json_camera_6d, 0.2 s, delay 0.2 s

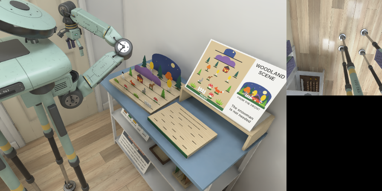R -400 -264 1188, -1 77 63, 66 48 -57, 120. Base. Camera 824, 1 -77 -63
{"arm": {"position": [-0.400, -0.264, 1.188], "rotation": [0.749, -0.415, 0.517, 0.663, 0.480, -0.574], "gripper": 0.120}, "base": [0.000, 0.000, 0.000]}

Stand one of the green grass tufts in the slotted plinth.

{"arm": {"position": [-0.400, -0.264, 1.187], "rotation": [0.749, -0.416, 0.516, 0.663, 0.480, -0.575], "gripper": 0.120}, "base": [0.064, 0.015, -0.090]}
